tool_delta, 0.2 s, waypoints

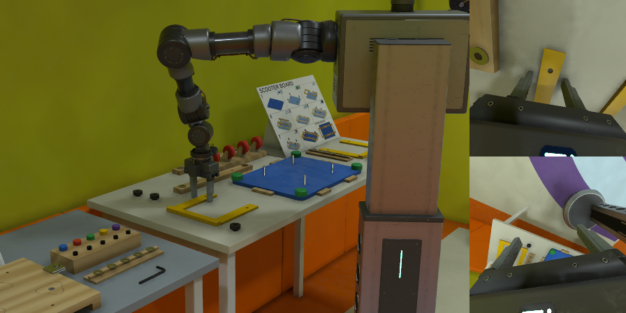R 750 385 2276, 0 100 0, -2 0 -100, 110. L -109 713 2026, 0 100 0, 77 0 -63, 57. Base. Camera 727, 0 28 96, 100 0 0

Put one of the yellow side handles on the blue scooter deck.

R499500500 L500500499500500501469 B500500501
